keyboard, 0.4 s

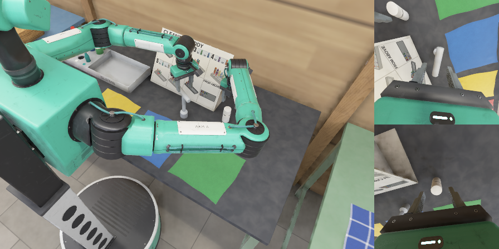R 203 880 807, 0 100 0, 77 0 -63, 62. L -11 800 831, 0 100 0, -87 0 -49, 52. Base. Camera 1008, 0 79 61, 100 0 0

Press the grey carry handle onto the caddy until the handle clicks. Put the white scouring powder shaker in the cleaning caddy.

R> f3 w1 L> f3 s1
